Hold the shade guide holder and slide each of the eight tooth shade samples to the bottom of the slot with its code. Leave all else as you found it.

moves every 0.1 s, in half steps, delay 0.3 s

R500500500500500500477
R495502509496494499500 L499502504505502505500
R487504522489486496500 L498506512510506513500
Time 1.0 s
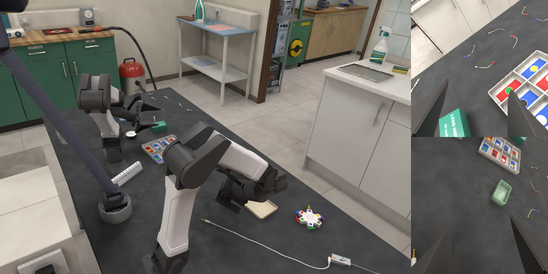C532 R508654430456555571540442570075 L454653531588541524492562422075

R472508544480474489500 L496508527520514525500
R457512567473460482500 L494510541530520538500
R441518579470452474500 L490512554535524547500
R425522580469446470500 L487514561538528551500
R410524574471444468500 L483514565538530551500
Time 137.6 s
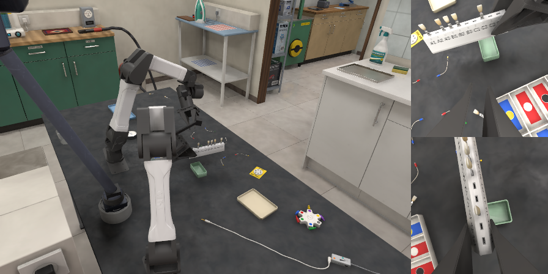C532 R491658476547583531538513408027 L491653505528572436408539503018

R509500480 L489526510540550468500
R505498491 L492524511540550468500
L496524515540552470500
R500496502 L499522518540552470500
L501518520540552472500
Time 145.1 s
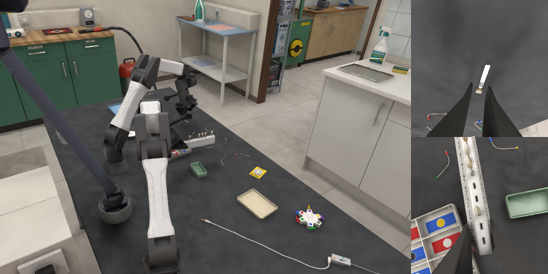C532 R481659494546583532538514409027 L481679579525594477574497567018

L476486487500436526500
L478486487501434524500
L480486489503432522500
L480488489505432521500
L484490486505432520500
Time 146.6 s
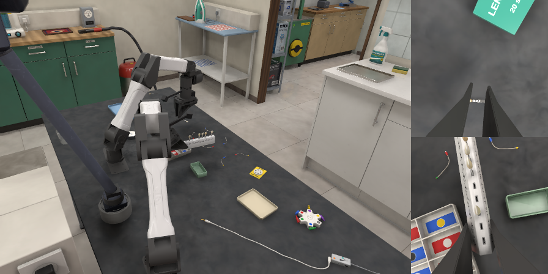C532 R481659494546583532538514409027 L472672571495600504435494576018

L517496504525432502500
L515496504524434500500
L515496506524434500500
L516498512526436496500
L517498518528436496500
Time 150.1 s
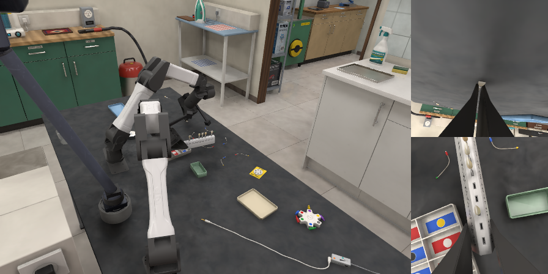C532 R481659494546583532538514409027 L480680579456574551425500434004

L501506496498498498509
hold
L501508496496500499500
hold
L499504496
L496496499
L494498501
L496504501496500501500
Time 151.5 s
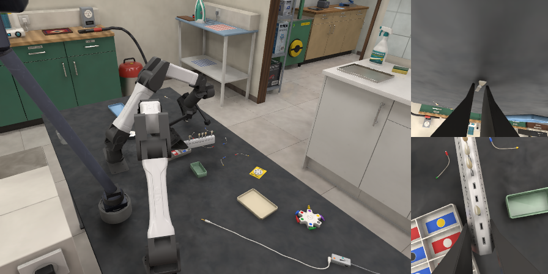C532 R481659494546583532538514409027 L479680580455574550425500433013

hold
hold
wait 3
L500492498
L501478496496500499500
L510466482489502494500
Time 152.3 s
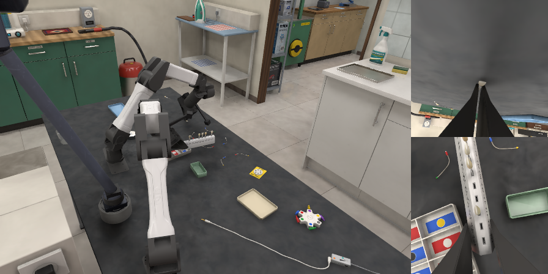C532 R481659494546583532538514409027 L479680580455574550426500433004

L518460459480506489500
L524462426467510481500
L525468395454512472500
L530464372445514468500
L531456364441514466500
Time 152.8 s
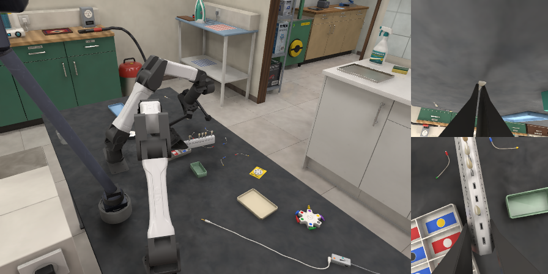C532 R481659494546583532538514409027 L482674573462582542423497436004

L530448358440516464500
L528444358442516464500
L524438361444516464500
L521430364444514464500
L515422364444514462500
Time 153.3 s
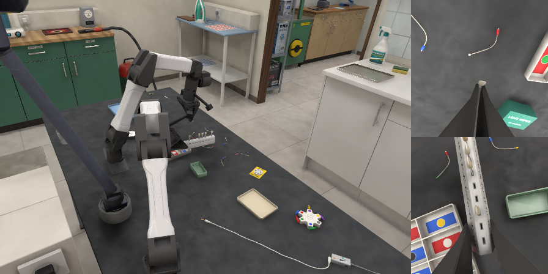C532 R481659494546583532538514409027 L489665546487599507416493446004

L509416367444512462500
L503410370444512462500
L501408381446510461500
L499424399455508466500
L498446417466506475500
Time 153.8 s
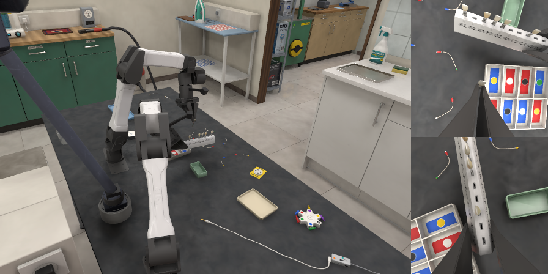C532 R481659494546583532538514409027 L493646511518589458409499458004

L498476446480504485500
L500496470
L500504486
hold
hold
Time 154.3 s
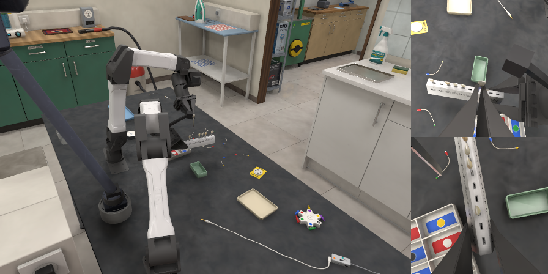C532 R481659494546583532538514409027 L493635495530572438408505461004

hold
L501518494
L501538490
L501548494
L502544500
L503534504
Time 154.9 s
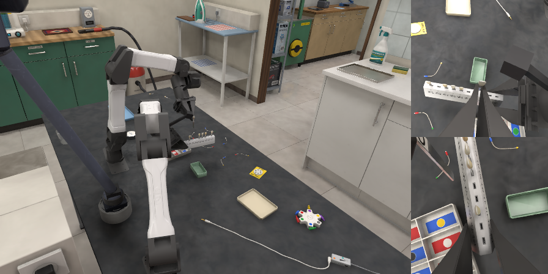C532 R481659494546583532538514409027 L493638494530572437408505462004

L502522502
L500512500498500500500
hold
hold
L502500500
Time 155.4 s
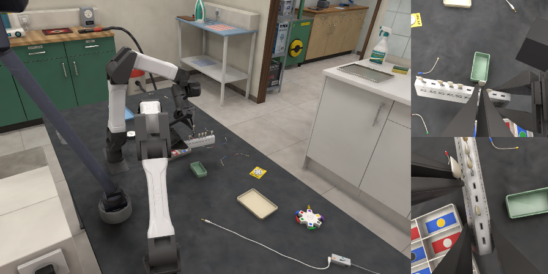C532 R481659494546583532538514409027 L493646494531572438408506461004

hold
L499500494
L498502488
L499506492
L500510498
L500510500
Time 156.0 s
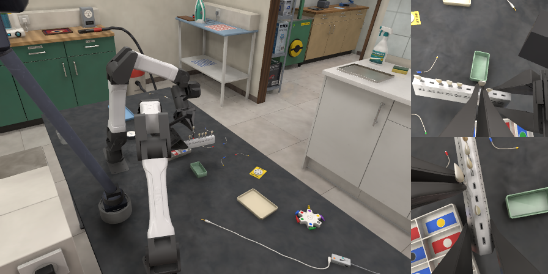C532 R481659494546583532538514409027 L493647493530572437408505461004

L500510500
L502510502
L502510502
hold
hold
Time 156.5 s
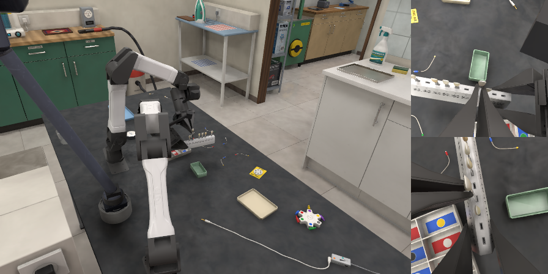C532 R481659494546583532538514409027 L492650493530572437408505461004

hold
L500506500
L500514500
L500522500
L500524500
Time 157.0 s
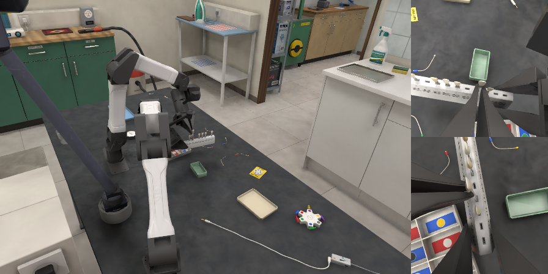C532 R481659494546583532538514409027 L493651493530572437408505461004

L500522500
L500518500
hold
hold
hold
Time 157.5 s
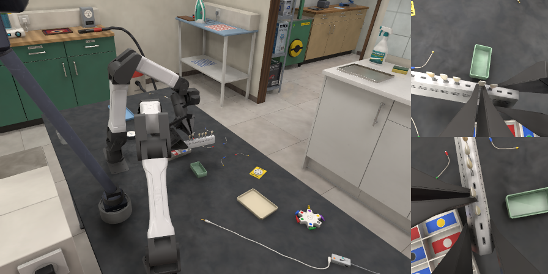C532 R481659494546583532538514409027 L492656493530572437408505461004

L502498500500500500506
L502496502
L500496502
L499496504
L494490513
L490482526502500500522
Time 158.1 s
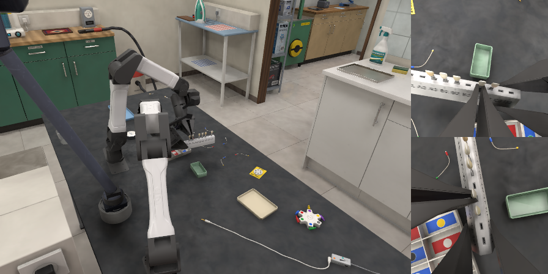C532 R481659494546583532538514409027 L492656493530572437408505461004

L488476540504502497500
L493476560509502495500
L508488596522502483500
L527502629534502473500
L534512649542504470500
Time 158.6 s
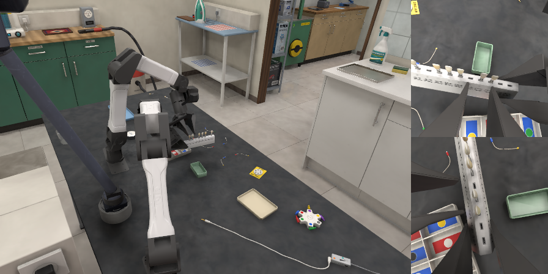C532 R481659494546582532538515409027 L491652499531572438408506461026

L532516651546504471500
L524520652547504475500
L519524655547502479500
L506524655548502483500
L495522656548502485500
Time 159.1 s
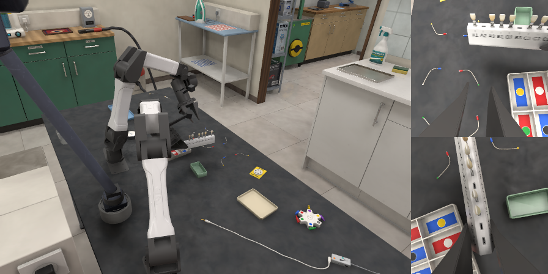C532 R481659494546582532538514409027 L497653529546579460412536470026

L491520657547502487500
L489518659547502491500
L483516658548500495500
L474514655548500497500
L461512649546498499500
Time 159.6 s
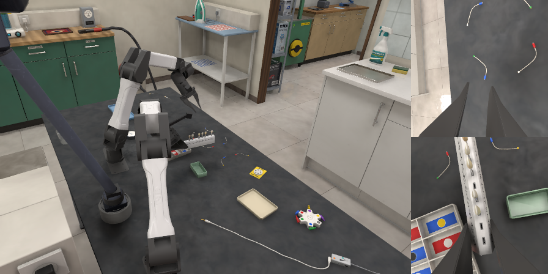C532 R481659494546582532538514409027 L497658565556582490418555489026

L451512651547498501500
L441514652547498503500
L435516651546498508500
L424514646544496510500
L416510642544494512500
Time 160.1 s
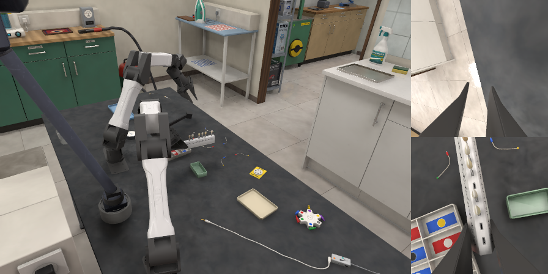C532 R481659494546582532538514409027 L489661600558579521419557510026

L408508635542494512500
L404510629540494514500
L397512624541492518500
L393514615539492519500
L406514592531492518500
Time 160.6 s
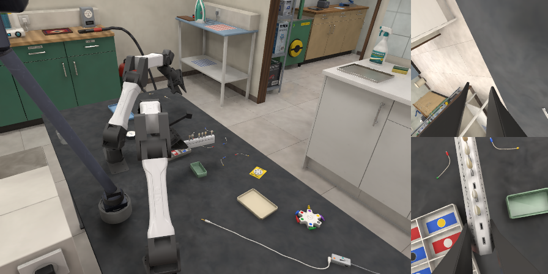C532 R481659494546582532538514409027 L471663632551571549414545525026

L426516571524494515500
L452522545516494510500
L475526524
L492522511
hold
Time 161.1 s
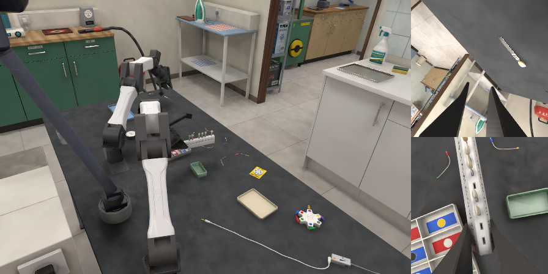C532 R481659494546582532538514409027 L451666653540562568408527529026

hold
L498502502
L498506502
L500528502
L502548502
